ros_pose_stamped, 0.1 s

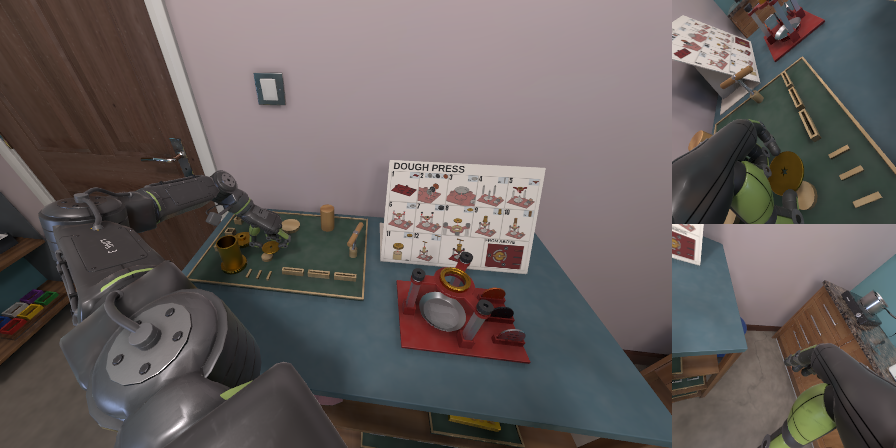R 422 -294 252, 0 0 -100, 100 0 0, 96, tips 15 -12 123, 21 106 124, 4 106 125, -13 107 122, -28 104 102. L 274 615 53, 0 1 -100, -74 67 1, 28, tips 16 -18 107, 16 -77 108, 7 -43 65, -9 -41 58, -21 -40 52. Base. Head 51 38. Camera 75 69 575, 50 61 -62, 77 -63 0
right_pose: {position: {x: 0.4221, y: -0.2939, z: 0.2523}, orientation: {x: -0.707, y: -0.707, z: 0.001, w: 0.000}}
right_gripper: {position: 0.0960}
right_thumb: {thumb_x: 0.0150, thumb_y: -0.0120, thumb_z: 0.1231}
right_index: {index_x: 0.0211, index_y: 0.1056, index_z: 0.1242}
right_middle: {middle_x: 0.0040, middle_y: 0.1063, middle_z: 0.1253}
right_ring: {ring_x: -0.0125, ring_y: 0.1067, ring_z: 0.1216}
right_little: {little_x: -0.0281, little_y: 0.1044, little_z: 0.1022}
left_pose: {position: {x: 0.2737, y: 0.6151, z: 0.0530}, orientation: {x: 0.407, y: -0.913, z: -0.003, w: 0.000}}
left_gripper: {position: 0.0279}
left_thumb: {thumb_x: 0.0164, thumb_y: -0.0175, thumb_z: 0.1074}
left_index: {index_x: 0.0160, index_y: -0.0775, index_z: 0.1076}
left_middle: {middle_x: 0.0067, middle_y: -0.0433, middle_z: 0.0649}
left_ring: {ring_x: -0.0094, ring_y: -0.0408, ring_z: 0.0575}
left_little: {little_x: -0.0211, little_y: -0.0396, little_z: 0.0523}
base: {forward: 0.0000, left: 0.0000, turn_left: 0.000}
head: {pan: 0.886, tilt: 0.665}

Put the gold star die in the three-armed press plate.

right_pose: {position: {x: 0.4219, y: -0.2943, z: 0.2520}, orientation: {x: -0.707, y: -0.707, z: 0.000, w: 0.001}}
left_pose: {position: {x: 0.2940, y: 0.5774, z: 0.0819}, orientation: {x: 0.419, y: -0.908, z: -0.003, w: 0.001}}
left_gripper: {position: 0.0126}
left_thumb: {thumb_x: 0.0166, thumb_y: -0.0258, thumb_z: 0.1052}
left_index: {index_x: 0.0172, index_y: -0.0681, index_z: 0.1048}
left_middle: {middle_x: 0.0067, middle_y: -0.0443, middle_z: 0.0629}
left_ring: {ring_x: -0.0104, ring_y: -0.0418, ring_z: 0.0565}
left_little: {little_x: -0.0210, little_y: -0.0402, little_z: 0.0514}
